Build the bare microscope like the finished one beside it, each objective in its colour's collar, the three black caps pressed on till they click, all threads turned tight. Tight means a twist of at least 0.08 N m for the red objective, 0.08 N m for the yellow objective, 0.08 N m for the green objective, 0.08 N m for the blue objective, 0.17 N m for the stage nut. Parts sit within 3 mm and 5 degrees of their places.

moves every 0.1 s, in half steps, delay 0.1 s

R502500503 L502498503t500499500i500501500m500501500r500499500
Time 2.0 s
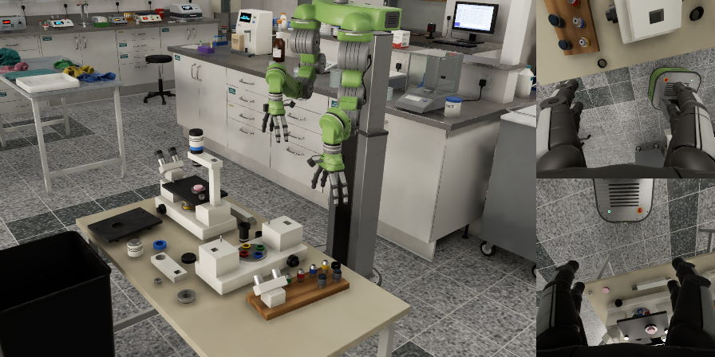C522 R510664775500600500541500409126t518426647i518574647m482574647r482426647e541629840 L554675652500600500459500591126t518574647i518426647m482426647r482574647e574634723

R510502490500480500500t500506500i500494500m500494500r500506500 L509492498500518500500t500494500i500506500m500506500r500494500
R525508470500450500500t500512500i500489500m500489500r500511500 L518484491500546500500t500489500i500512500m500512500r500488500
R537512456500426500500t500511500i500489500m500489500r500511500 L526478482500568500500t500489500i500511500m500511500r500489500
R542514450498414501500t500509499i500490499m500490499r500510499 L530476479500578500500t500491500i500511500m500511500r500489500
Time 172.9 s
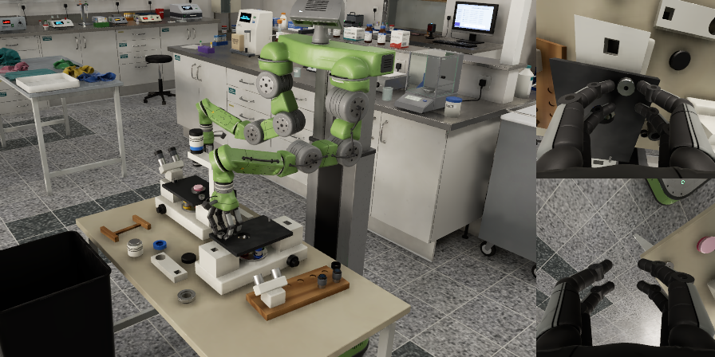C522 R432712820500600500504500400035t518474646i518525647m482525647r482474647e493661774 L466698623500600500419500559029t519522646i518477646m482477646r482523646e532647662

L483500501500374500500
L483498497501374502500
L486498493500374500500
L487500491500376500500
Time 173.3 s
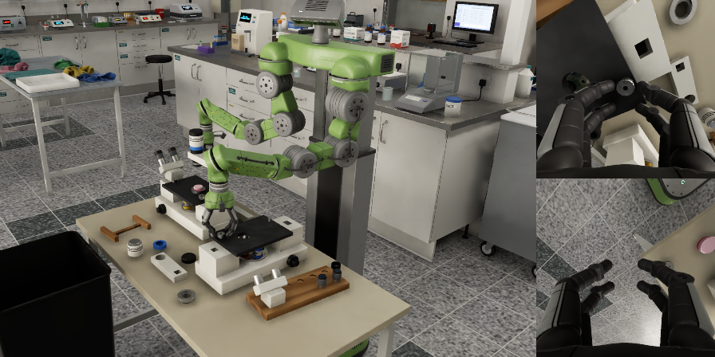C522 R432712820500600500504500400035t518474646i518525647m482525647r482474647e493661774 L462698623500600500404500474029t519522646i518477646m482477646r482523646e528651661

L490498487500376500500
L493498484498374501500
L496498482500374500500
L500500480500376500500
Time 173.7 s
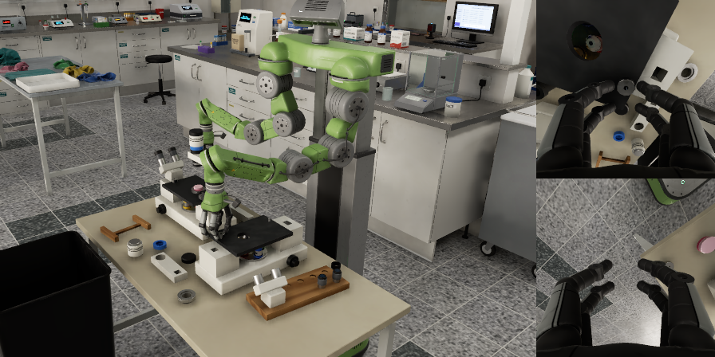C522 R432712820500600500504500400035t518474646i518525647m482525647r482474647e493661774 L460698621500600500460500409029t519522646i518477646m482477646r482523646e524654658

L504498480500374500500
L510500482500374500500
L512498484500376500500
L516500486500376500500e505510491
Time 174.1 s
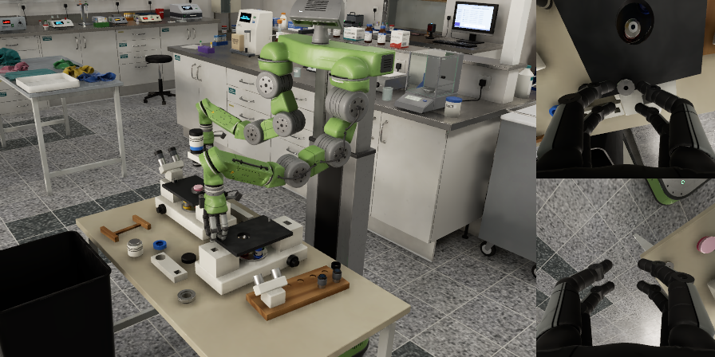C522 R432712820500600500504500400035t518474646i518525647m482525647r482474647e493661774 L460698617500600500546500411029t519522646i518477646m482477646r482523646e523657655

L517498490498374501500e509502496
Re500500500 L521500493500374500500e514498502
L521498497500376500500
L523500503500374500500
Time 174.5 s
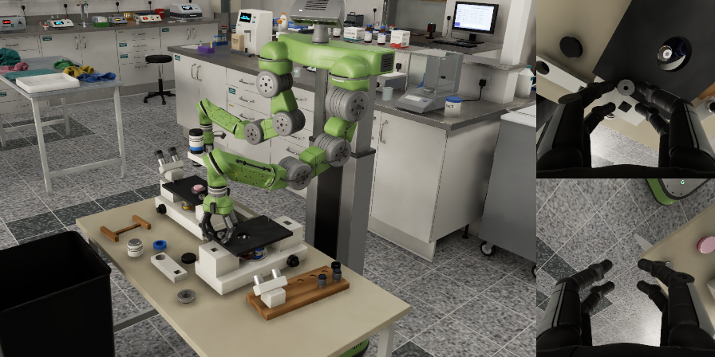C522 R432712820500600500504500400035t518474646i518525647m482525647r482474647e493661774 L462698615500600500595500469029t519522646i518477646m482477646r482523646e524659655

L520498506500374500500
L519498509500374500500
L516500512500376500500t500496500i500504500m500504500r500496500
L514500516500374500500
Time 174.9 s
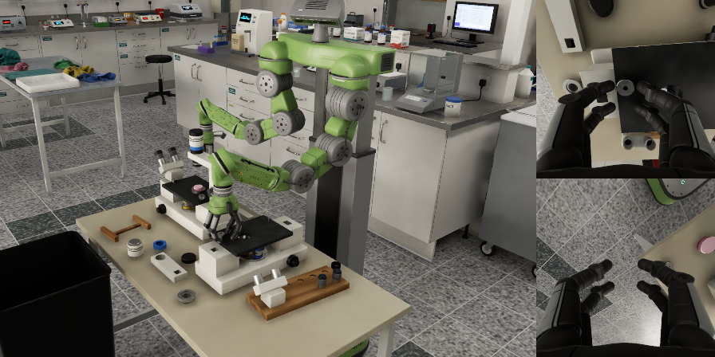C522 R432712820500600500504500400035t518474646i518525647m482525647r482474647e493661774 L467698616500600500577500563029t519522646i518477646m482477646r482523646e527662656

L508498514500402500500t500496500i500504500m500504500r500496500
L505498506500450500500t500496500i500504500m500504500r500496500
L501498497500510500500t500501500i500499500m500504500r500496500
L498500490500570500500t500499500i500502500m500501500r500499500
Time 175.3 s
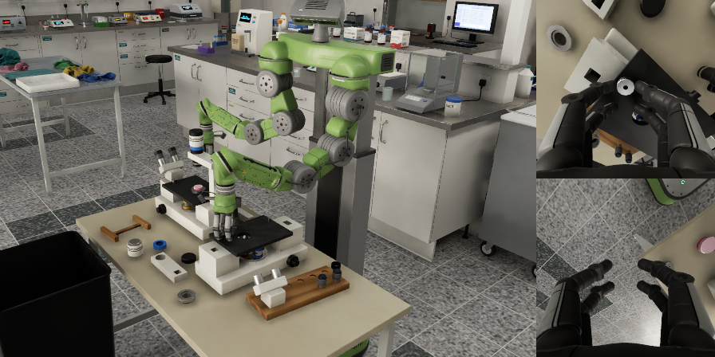C522 R432712820500600500504500400035t518474646i518525647m482525647r482474647e493661774 L468698618500600500522500598022t519519647i518480647m482482646r482518646e528663657

L493500485500608500500t500494498i500509497m500506498r500494498
L491500484500620500500t500488496i500517494m500514495r500486495
L488498488501620502500t500486495i500521492m500517493r500483493
L486498493501622502500i500519492
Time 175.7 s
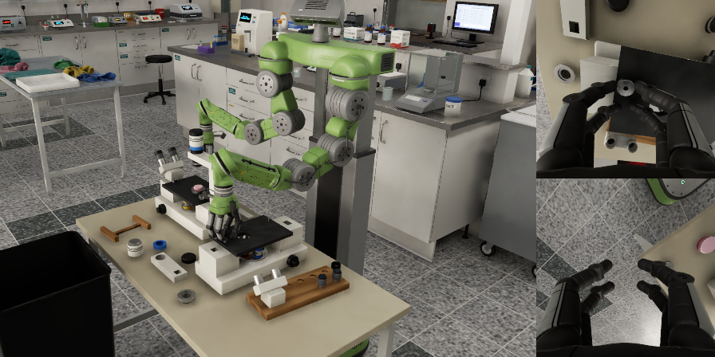C522 R432712820500600500504500400035t518474646i518525647m482525647r482474647e493661774 L467698616500600500576500566019t519517646i518482646m482489644r482511644e527660656

L485498496500622500500t500485494i500520492m500509496r500491496
L485496500498622501500
L485498505500622500500
L486498508500622500500
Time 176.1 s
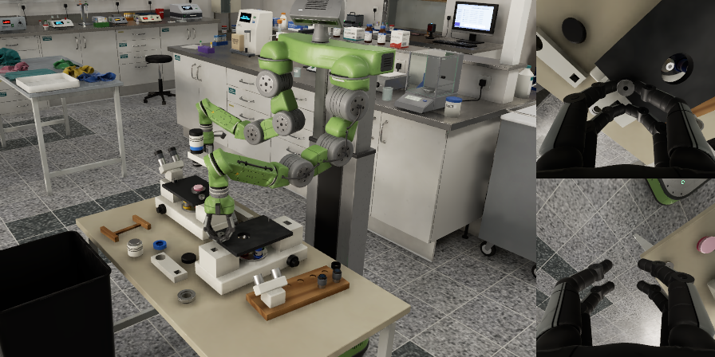C522 R432712820500600500504500400035t518474646i518525647m482525647r482474647e493661774 L463698615500600500599500485018t519516646i518483646m482494642r482506642e525656655

L487498510501620502500
L491498513501620502500
L494498516500620500500
L497498519500622500500
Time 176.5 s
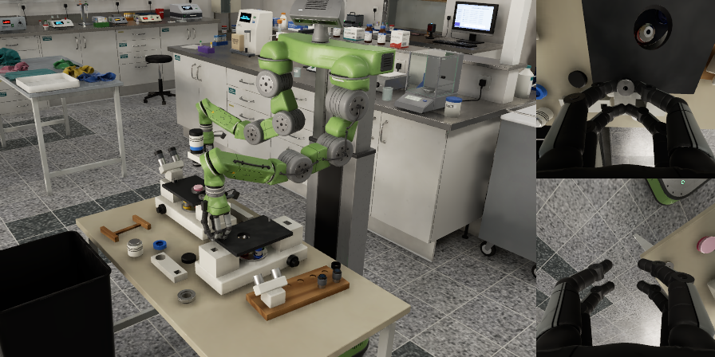C522 R432712820500600500504500400035t518474646i518525647m482525647r482474647e493661774 L460698617500600500553500415018t519516646i518483646m482494642r482506642e524652656

L502498519500622500500
L506498519500622500500
L510498517500622500500
L514498516500622500500
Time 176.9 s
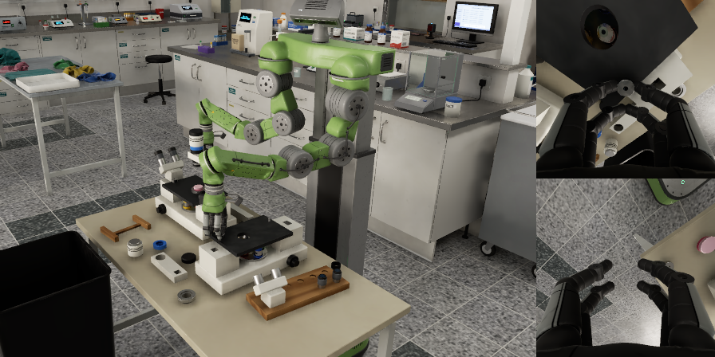C522 R432712820500600500504500400035t518474646i518525647m482525647r482474647e493661774 L460698620500600500470500404018t519516646i518483646m482494642r482506642e525649659

L517498512500620500500
L518498510500622500500
L520498506500622500500
L522498501500622500500
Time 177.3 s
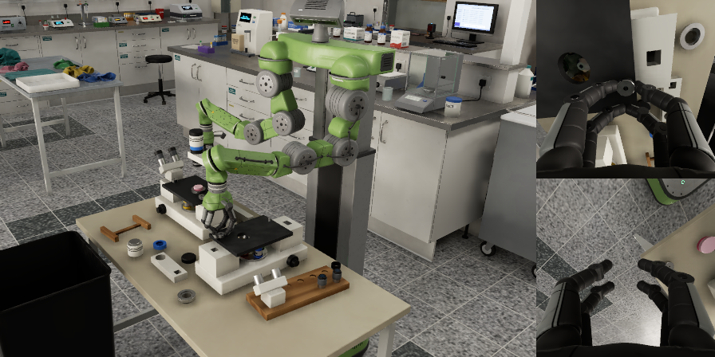C522 R432712820500600500504500400035t518474646i518525647m482525647r482474647e493661774 L462698623500600500413500451018t519516646i518483646m482494642r482506642e528647661

L521498497500622500500
L522498495500622500500
L520498491500622500500e510494498
Re500504500 L516498486500622500500e506496495
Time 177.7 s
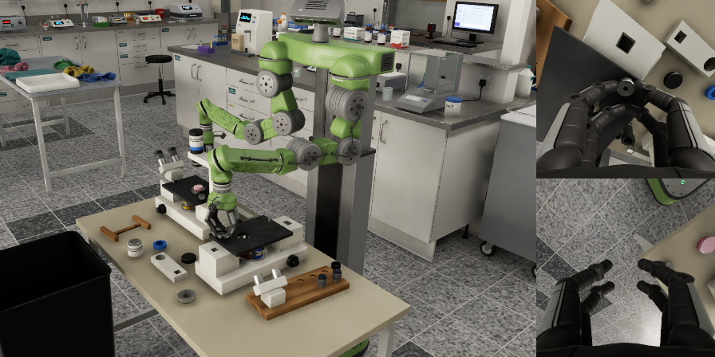C522 R432712820500600500504500400035t518474646i518525647m482525647r482474647e493661774 L466698623500600500410500544018t519517646i518483646m482494642r482506642e532643662

L513498485500622500500e501502493
L510498482500620500500
L507498486500596500500
L505498491500550500500
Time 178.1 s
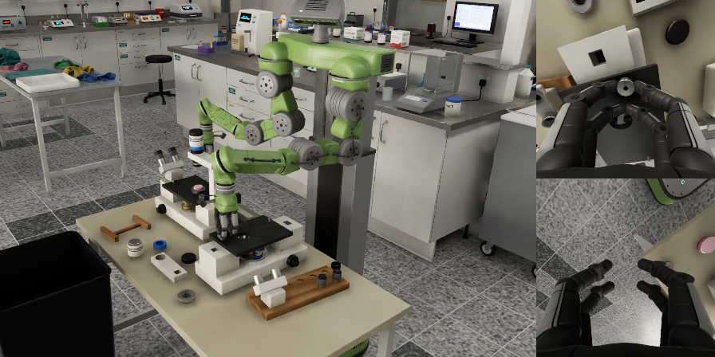C522 R432712820500600500504500400035t518474646i518525647m482525647r482474647e493662774 L468698620500600500475500597018t519516646i518483646m482494642r482506642e533643661

L503498497500516500500
hold
hold
hold
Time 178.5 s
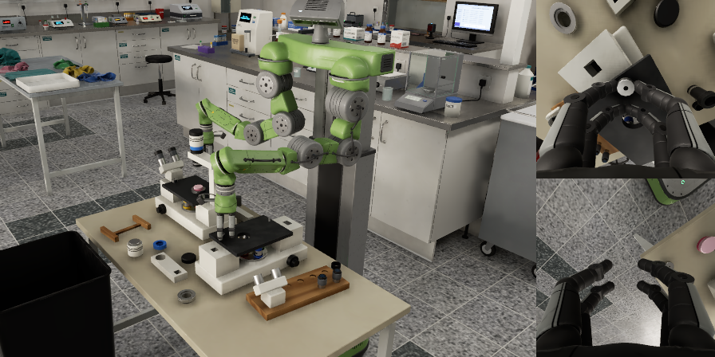C522 R432712820500600500504500400035t518474646i518525647m482525647r482474647e493662774 L468698619500600500498500600018t519517646i518483646m482494642r482506642e533642661

L501498508500452500500t500493497i500510496m500504498r500496498
L499496513500404500500t500499500i500501500m500501500r500499500
L495496518500380500500t500501500i500499500m500499500r500501500
L491498515500378500500t500501500i500498500m500498500r500502500
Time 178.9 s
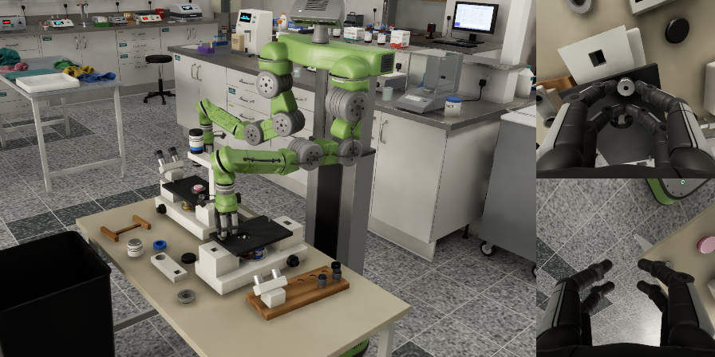C522 R432712820500600500504500400035t518474646i518525647m482525647r482474647e493662774 L468698621500600500456500590020t519518647i518482647m482493643r482507643e533643661

L490500511500378500500t500502500i500498500m500498500r500502500
L487500510500378500500t500502500i500498500m500497500r500503500
L485498507498378501500t500504500i500496500m500490502r500510502
L486498502500378500500i500498500m500489503r500511503
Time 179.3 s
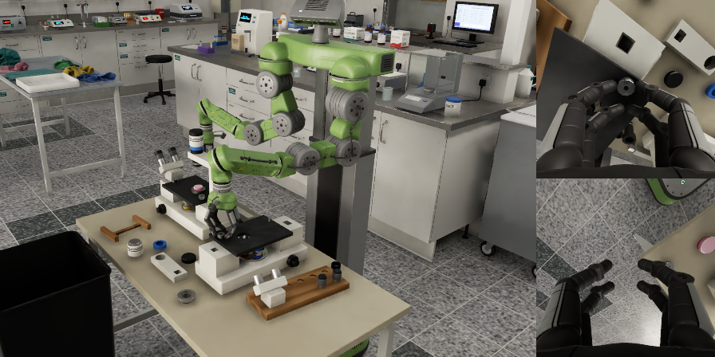C522 R432712820500600500504500400035t518474646i518525647m482525647r482474647e493662774 L465698623500600500403500525026t519521647i518479647m482490643r482510643e531648662

L486498498500380500500t500501500m500490503r500510503
L484500494500380500500m500493502r500506502
L487500491500378500500r500504501
L490498487500380500500
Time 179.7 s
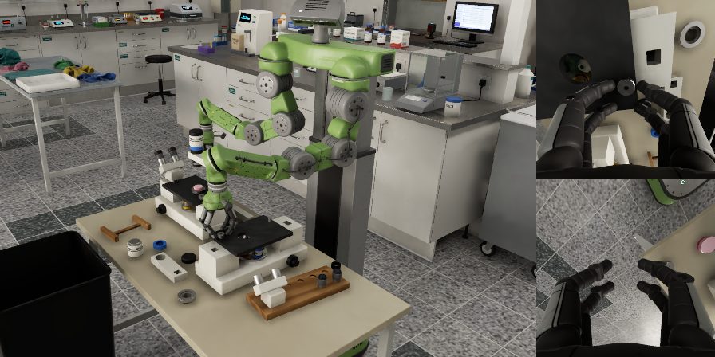C522 R432712820500600500504500400035t518474646i518525647m482525647r482474647e493662774 L461698623500600500418500443029t519523647i518477647m482479646r482521646e527652660

L493498485500380500500
L496498482498378501500
L500500480498378501500
L503498481501380502500
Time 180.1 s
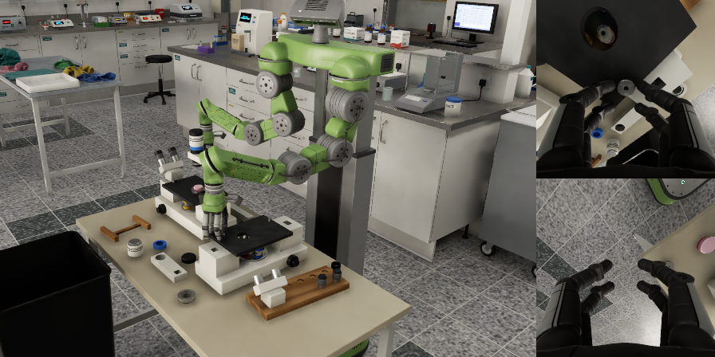C522 R432712820500600500504500400035t518474646i518525647m482525647r482474647e493662774 L460698619500600500490500401029t519523647i518477647m482478647r482522647e524655658

L508498483501380502500
L510498484500378500500
L513500485500378500500e500510491
L517500488500380500500e506504493
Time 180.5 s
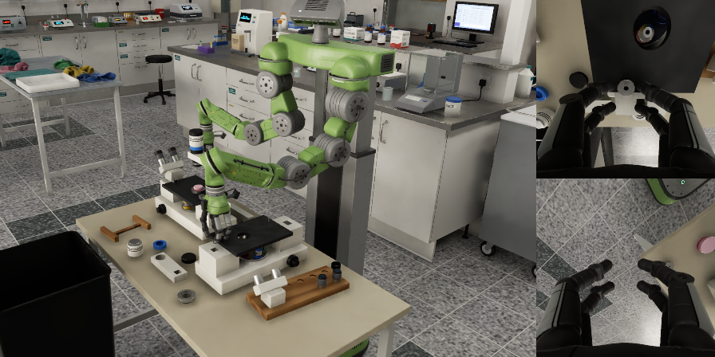C522 R432712820500600500504500400035t518474646i518525647m482525647r482474647e493662774 L461698616500600500569500427029t519523647i518477647m482478647r482522647e523658655

Re500502500 L521498493500380500500e511498500
L521498497500380500500
L521500502500378500500
L521500502500378500500
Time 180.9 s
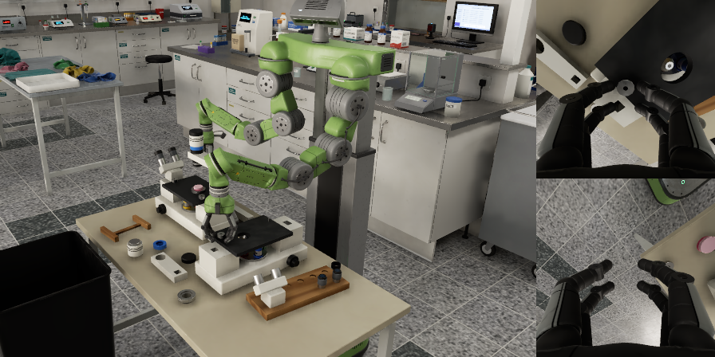C522 R432712820500600500504500400035t518474646i518525647m482525647r482474647e493662775 L464698615500600500600500504029t519523647i518477647m482478647r482522647e525659655

L518498505500378500500
L518498510500380500500t500496500i500503500m500503500r500497500
L515498513500380500500t500494500i500505500m500505500r500495500
L511500515500388500500t500494500i500505500m500505500r500495500
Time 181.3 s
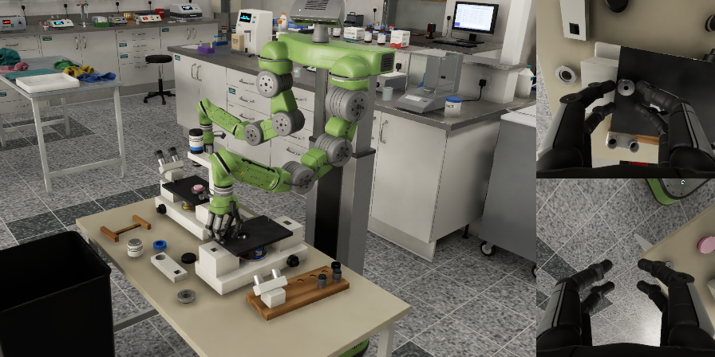C522 R432712820500600500504500400035t518474646i518525647m482525647r482474647e493662775 L467698616500600500562500579026t519520647i518479647m482479647r482521647e527663656

L508500512500426500500t500499500i500505500m500505500r500495500
L503500503500478500500t500496499i500504499m500503499r500497499
L499498494500544500500t500491496i500512495m500510496r500490496
L496500486500592500500t500486494i500519492m500516493r500484493
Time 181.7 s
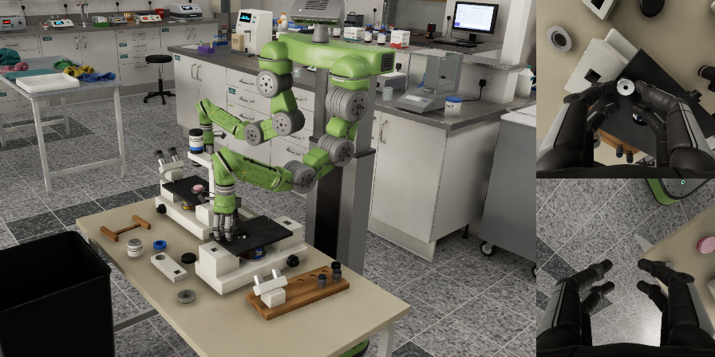C522 R432712820500600500504500400035t518474646i518525647m482525647r482474647e493662774 L468698618500600500528500596020t519518647i518482647m482485646r482515646e528663657

L492498486500616500500t500486494i500520491m500515493r500485493
L488498488500622500500t499485495i500521492m500510496r500490496
L487498491500622500500t499485494
L484498494501622502500
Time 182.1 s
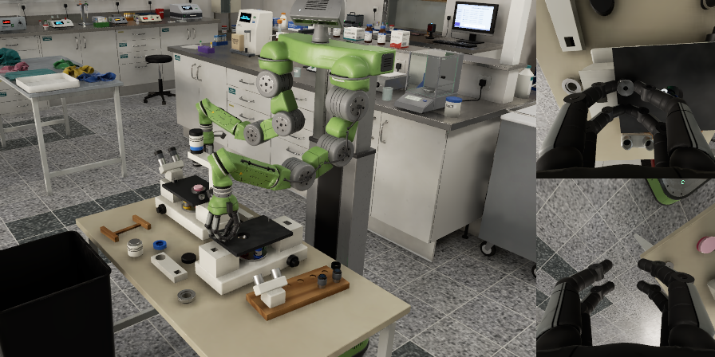C522 R432712820500600500504500400035t518474646i518525647m482525647r482474647e493662775 L466698615500600500589500546018t519517647i518483646m482494642r482506642e527660656

L484498498501622502500
L486498502500620500500
L485498507500622500500
L487498510500622500500
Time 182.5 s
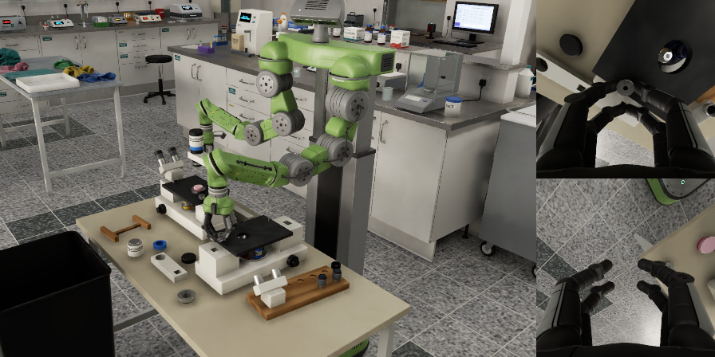C522 R432712820500600500504500400035t518474646i518525647m482525647r482474647e493662775 L462698615500600500593500463018t518516647i518483647m482494642r482506642e525656655

L489498514500622500500
L491498515500620500500
L497498517501620502500
L499498518501622502500
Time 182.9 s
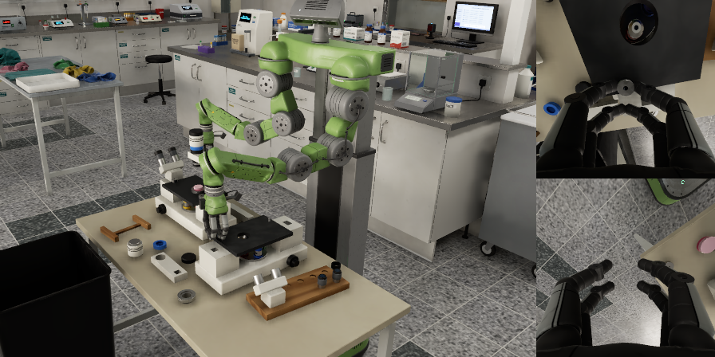C522 R432712820500600500504500400035t518474646i518525647m482525647r482474647e493662775 L460698617500600500532500405018t518516647i518483647m482494642r482506642e524652656

L504498518500622500500
L508498518500622500500
L512498517500622500500
L515498515500622500500
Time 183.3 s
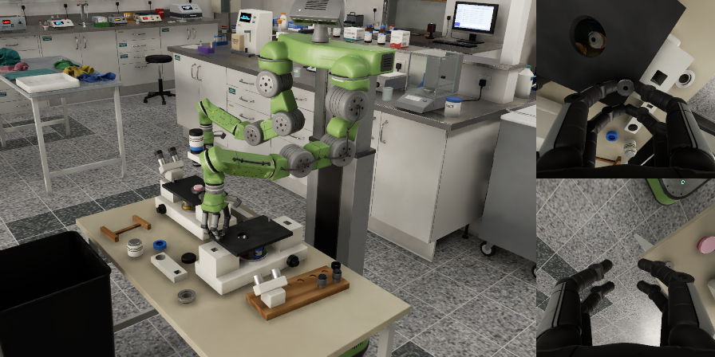C522 R432712820500600500504500400035t518474646i518525647m482525647r482474647e493662775 L460698621500600500449500414017t518516647i518483647m482494642r482506642e526649659

L518498511500622500500
L519498509500620500500
L521498504500620500500
L522498499500622500500i499521491
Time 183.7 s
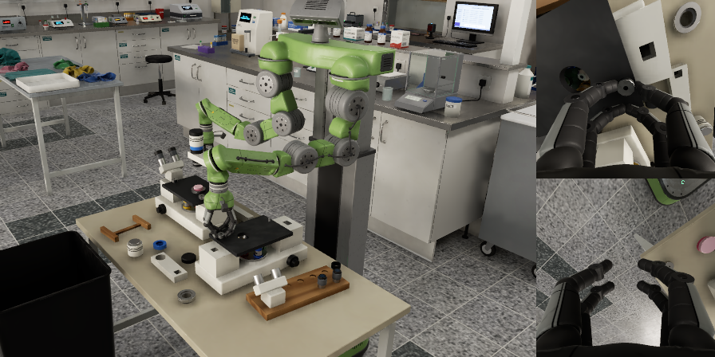C522 R432712820500600500504500400035t518474646i518525647m482525647r482474647e493662775 L463698623500600500401500483017t518516647i518483647m482494642r482506642e529646661

L520498495500622500500
L521498493500622500500i499521491
L517498488500622500500i499521491e508498499
L515500485500622500500i499521491e505502496
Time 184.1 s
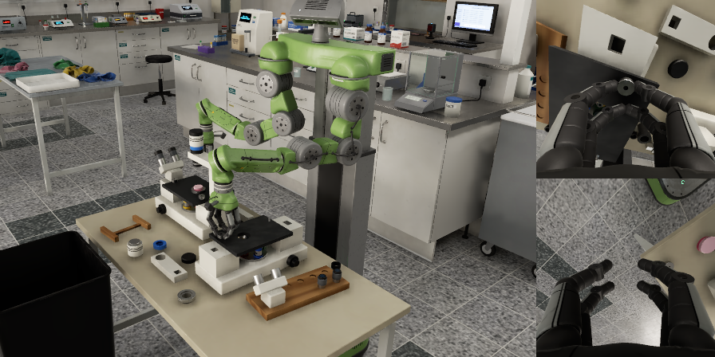C522 R432712820500600500504500400035t518474646i518525647m482525647r482474647e493662775 L466698623500600500417500555017t518516647i518483647m482494642r482506642e532643662

L512498483500622500500i499521491e501498493
L508498483500614500500i498521491e499494492
L506500489500574500500i498521491
Re502492499 L504498494500530500500i498521491e499502498
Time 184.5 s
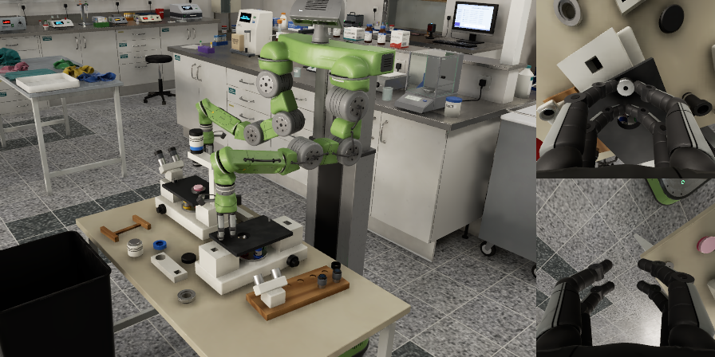C522 R432712820500600500504500400035t518474646i518525647m482525647r482474647e493662775 L468698619500600500493500600017t518516647i518483647m482494642r482506642e533643661

Li498521491
Li498521491
L503498501500492500500t500489496i499516494m500506498r500494498
L501498506500452500500t500496499i499506498m500502499r500498499
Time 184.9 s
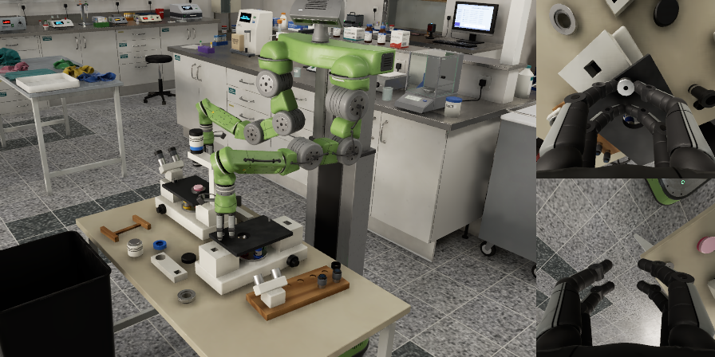C522 R432712820500600500504500400035t518474646i518525647m482525647r482474647e493661774 L468698619500600500499500600017t518517647i518483647m482494642r482506642e533643661

L499498513500408500500t500501500i500499500m500499500r500501500
L497498517501384502500m500499500r500501500
L491498515500378500500t500501500i500498500m500498500r500502500
L488500512500378500500t500501500i500498500m500498500r500502500
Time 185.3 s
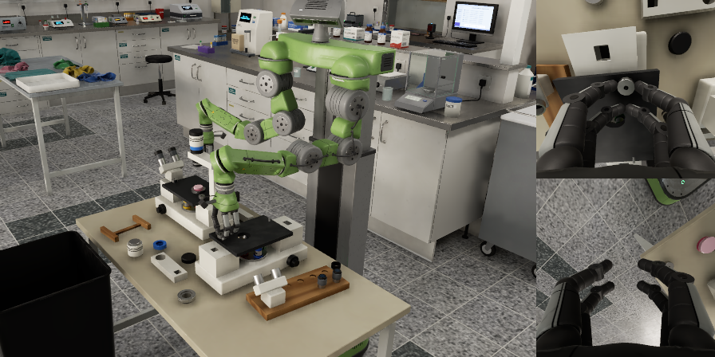C522 R432712820500600500504500400035t518474646i518525647m482525647r482474647e493661774 L467698622500600500440500580022t518519647i518481647m482492643r482508643e533646661

L486500508500378500500t500505499i500495500m500492501r500508501
L485500507500378500500t500504499i500496499m500489502r500511502
L486498502500378500500i500498500m500489503r500511503
L486498498500378500500m500492502r500508502
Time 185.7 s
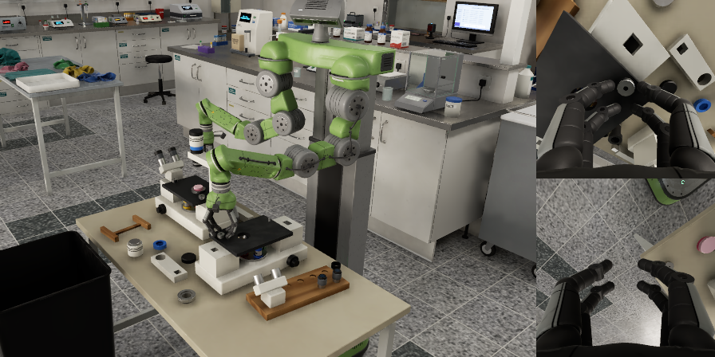C522 R432712820500600500504500400035t518474646i518525647m482525647r482474647e493661774 L464698623500600500400500506030t518523646i518477647m482484644r482516644e530650661

L484498494500378500500
L487498491500378500500m500497501
L488498488498378501500r500502501
L493500484498378501500
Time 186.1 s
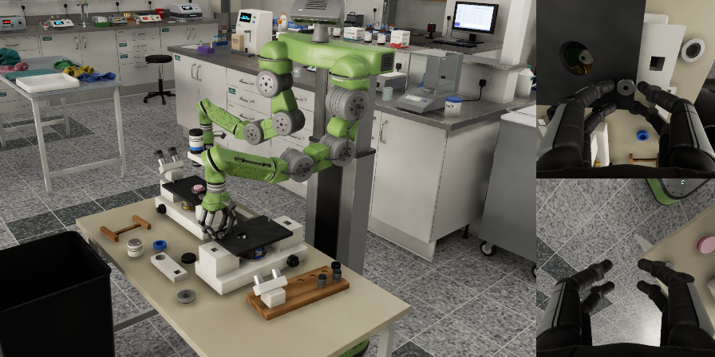C522 R432712820500600500504500400035t518474646i518525647m482525647r482474647e493661774 L461698622500600500431500428031t518523646i518477647m482478646r482522646e526653659

L496500482500378500500
L501498482501378502500
L503498483501378502500
L508498483500380500500
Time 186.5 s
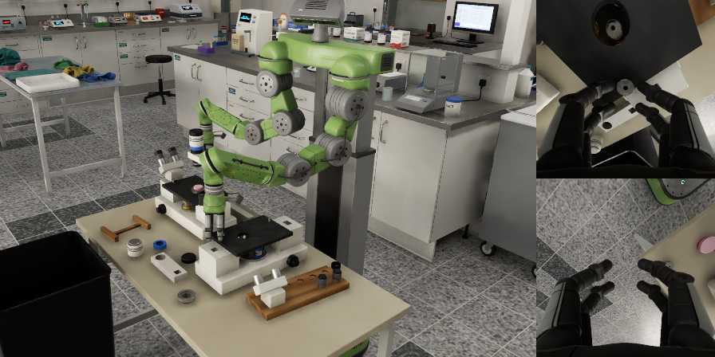C522 R432712820500600500504500400035t518474646i518525647m482525647r482474647e493661774 L459698618500600500511500401031t518523646i518477647m482477647r482523647e523656657

L512498484500378500500
L516500486500378500500
L517500488500378500500
L518498492500378500500
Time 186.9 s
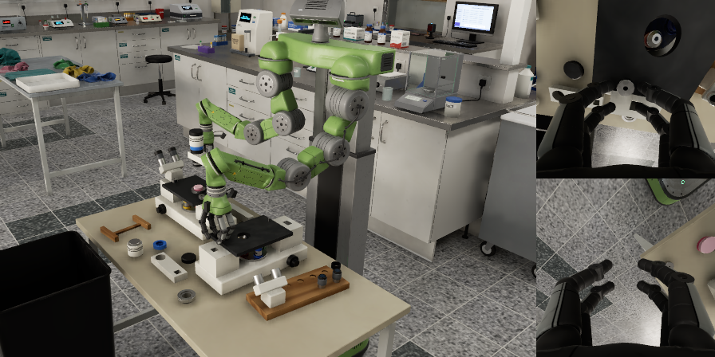C522 R432712820500600500504500400035t518474646i518525647m482525647r482474647e493661774 L462698615500600500583500444031t518523646i518477647m482477647r482523647e523660655

L520498495500380500500
L522500501500380500500
L520498504500380500500
L519498507500378500500
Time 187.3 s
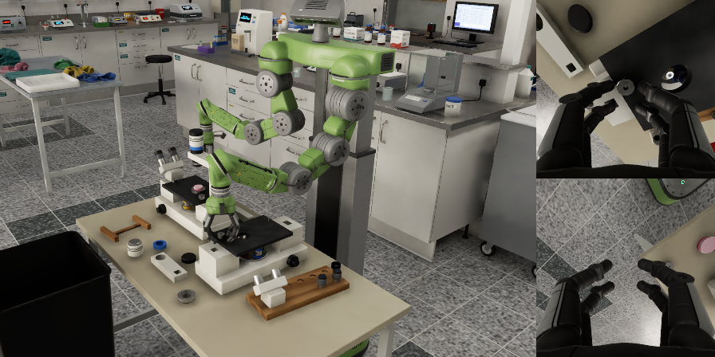C522 R432712820500600500504500400035t518474646i518525647m482525647r482474647e493661774 L465698615500600500597500526031t518523646i518477647m482477647r482523647e525663655

L518498510500378500500t500498500i500504500m500503500r500497500
L515500515500378500500t500496500i500506500m500505500r500495500
L512500517500386500500t500496500i500506500m500505500r500495500
L507500510501426502500t500496500i500506500m500505500r500495500
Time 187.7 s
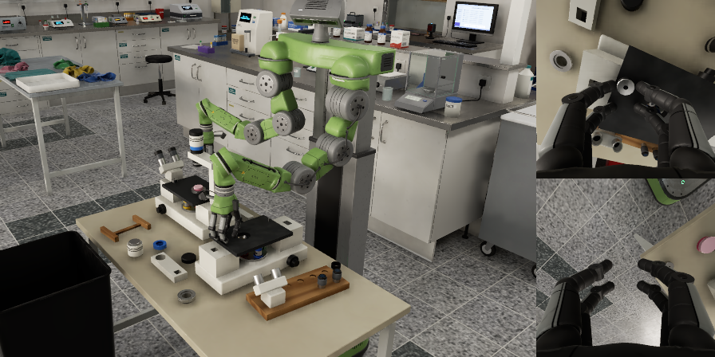C522 R432712820500600500504500400035t518474646i518525647m482525647r482474647e493661774 L468698617500600500543500590024t518521646i518481647m482480647r482520647e528663657

L503498503501478502500t500496500i500501499m500504500r500495500
L499498494500544500500t501500500i500503499m500501500r500499500
L496500486500592500500t500495498i500511496m500507497r500493497
L491498484500616500500t500491496i500518493m500514494r500486494
